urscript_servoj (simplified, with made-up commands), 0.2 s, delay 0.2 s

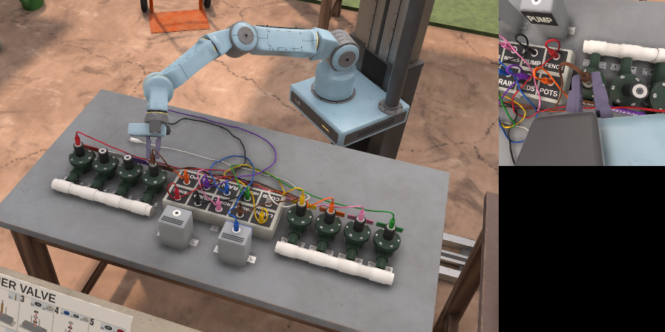R joints 12 69 47 44 -15 54 -78, 837 145 136, 40 65 -65, 87 -50 3, 13. Torso joints 477. Base. Camera 1264 1303 1268, -39 -60 -69, -85 52 3
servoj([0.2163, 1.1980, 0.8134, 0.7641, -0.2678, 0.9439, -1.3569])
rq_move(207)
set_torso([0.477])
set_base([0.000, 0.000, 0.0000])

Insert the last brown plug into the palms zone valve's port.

servoj([0.2169, 1.2146, 0.8135, 0.7688, -0.2657, 0.9294, -1.3621])
rq_move(255)
set_base([0.000, 0.000, 0.0001])
